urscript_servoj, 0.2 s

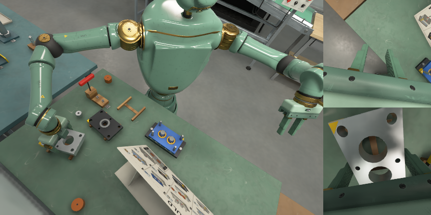R joints 69 86 -75 90 -120 93 91, 395 -564 61, -1 0 -100, -91 42 1, 96. L joints 95 50 -59 95 -145 118 -9, 582 287 312, 46 -8 -89, -17 -99 0, 37. Torso joints 323. Base. Camera 729 -293 798, -51 22 -83, 19 97 14
servoj([1.2111, 1.5042, -1.3049, 1.5693, -2.0900, 1.6177, 1.5851]) # right
rq_move(33) # right
servoj([1.6528, 0.8651, -1.0248, 1.6659, -2.5289, 2.0627, -0.1599]) # left
rq_move(169) # left
set_torso([0.323])
set_base([0.000, 0.000, 0.0000])

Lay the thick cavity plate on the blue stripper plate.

servoj([1.2378, 1.5825, -1.2726, 1.7569, -2.1114, 1.6876, 1.4813]) # right
rq_move(57) # right
servoj([1.6504, 0.8669, -1.0236, 1.6672, -2.5281, 2.0609, -0.1595]) # left
set_base([0.000, 0.000, 0.0005])
